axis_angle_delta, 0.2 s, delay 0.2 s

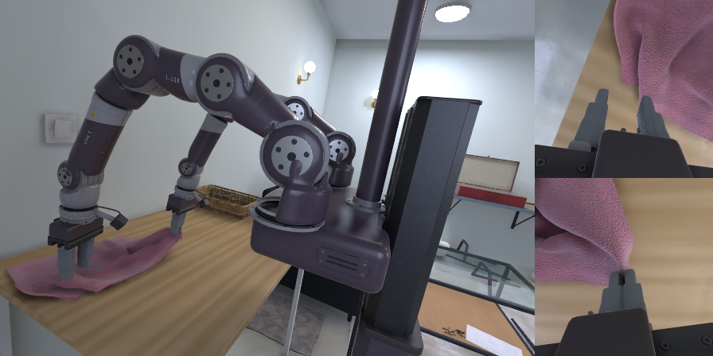R 508 -44 81, 14 5 -99, 13 -99 -3, 5. L 516 265 85, 7 1 -100, 28 -96 1, 36. Base. Camera -59 599 463, 37 -91 -19, -90 -40 14

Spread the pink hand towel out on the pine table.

right position: -0.8 -4.3 0.4; rotation: -0.12 0.01 -0.99 4.3; gripper: 0.5
left position: 0.0 0.0 0.0
base: 0.0 0.0 0.0
